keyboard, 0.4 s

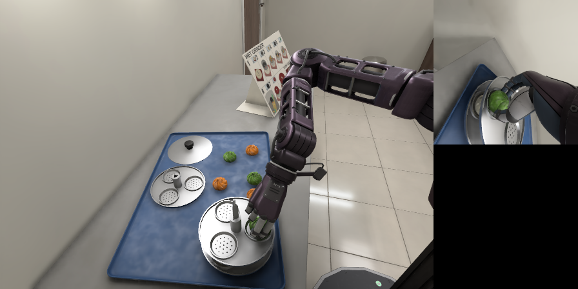R 55 466 304, -31 95 9, -39 -4 -92, 36, tips 12 15 105, 20 64 105, 5 62 105, -8 34 52, -18 33 47. Base. Camera 555, -6 61 79, 100 9 0

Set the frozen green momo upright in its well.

> a2 f1 x15 thumb 1 2 0
